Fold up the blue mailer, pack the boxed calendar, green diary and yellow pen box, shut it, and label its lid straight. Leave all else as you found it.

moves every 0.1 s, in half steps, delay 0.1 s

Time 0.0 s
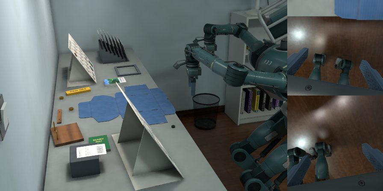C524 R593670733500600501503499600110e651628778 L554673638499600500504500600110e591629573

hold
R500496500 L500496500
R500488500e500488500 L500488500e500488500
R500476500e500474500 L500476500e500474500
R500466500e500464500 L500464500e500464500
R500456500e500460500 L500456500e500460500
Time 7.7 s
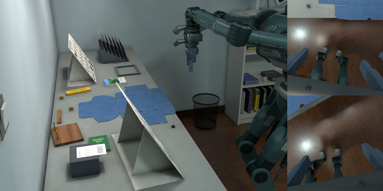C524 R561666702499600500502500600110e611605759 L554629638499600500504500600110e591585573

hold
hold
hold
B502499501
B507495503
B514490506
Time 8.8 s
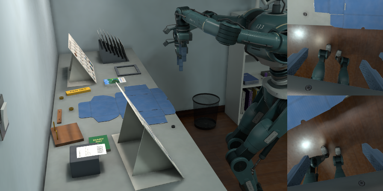C524 R544665708500600500498500600110e595605766 L540629644499600500499500600110e581585579

B547468520
B548466521
B549465522
B550465522
B549466521
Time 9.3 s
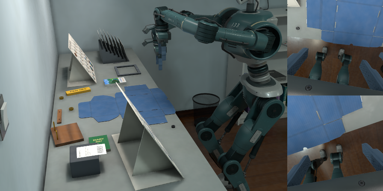C524 R513665716500600500490500599110e560605777 L515629651499600500491500600110e561585590

B547468520
B544470519
B540472517
B534475515
B529480513
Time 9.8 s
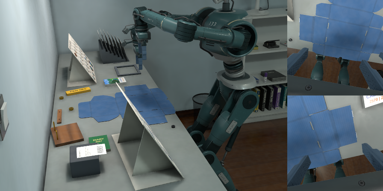C524 R484666721500600500483500598110e525605786 L490629657499600500484500599110e541585599

B522484510
B515489507
B508494504
hold
hold
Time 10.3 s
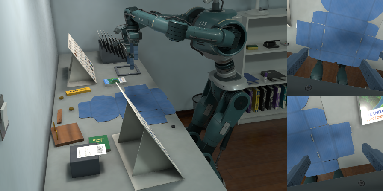C524 R473666722500600500480500598110e510605788 L481629658499600500481500598110e532585603

hold
hold
hold
R497506500500500500460 L503514500500500500490
R493514498500500500460 L504532499
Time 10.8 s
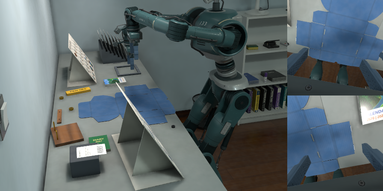C524 R473666722500600500480500598110e510605788 L481629658499600500481500598109e532585602

R488526497500500500460 L507556500
R480534497500500500460 L510578500
R475544494500500500460 L511592501
R472554493500500500460 L513596500e500538487
R468558494500500500460 L514598499
